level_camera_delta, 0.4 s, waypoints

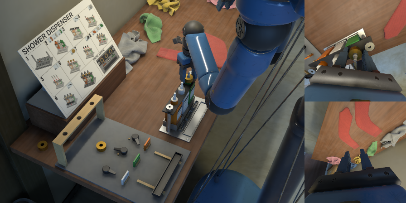R 315 789 1371, -16 90 40, -92 0 -39, 32. L 158 952 1094, 0 100 0, 90 0 44, 44. Base. Camera 1910, 1 71 71, 100 -1 0

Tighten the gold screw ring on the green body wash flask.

R500500500 L500495500500450500500 B500500500
